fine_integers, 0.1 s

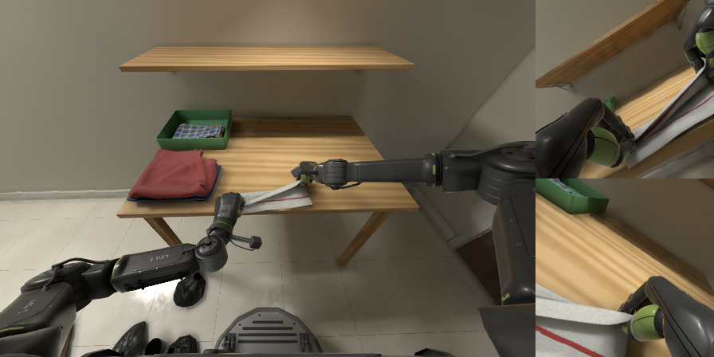R 569 -124 26, 11 17 -98, 99 10 13, 0, tips 14 42 124, 20 52 126, 2 47 125, -13 47 121, -27 49 109. L 474 91 26, 64 -15 -76, -77 -2 -64, 0, tips 16 -37 124, 21 -49 125, 4 -46 124, -13 -47 122, -28 -49 109. Base. Head 0 46. Camera 103 0 534, 70 0 -72, 0 -100 0
56939,-12421,2643,-20595,-23038,-3177,0,1378,4218,12388,2007,5180,12594,222,4700,12533,-1276,4693,12143,-2716,4892,10907,47375,9089,2578,-18366,18920,-8195,0,1593,-3737,12410,2116,-4937,12533,409,-4569,12442,-1275,-4727,12206,-2808,-4914,10932,0,0,0,-12,8001

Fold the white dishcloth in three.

56777,-12449,2619,-20439,-23021,-2783,0,1778,6818,11188,1920,3344,11765,422,4000,12133,-1276,4793,12143,-2755,4966,10906,47371,9097,2576,-18364,18922,-8195,32,1867,-6525,11127,1939,-3159,11737,472,-3952,12088,-1275,-4721,12206,-2800,-4911,10932,-1,1,0,-12,8006
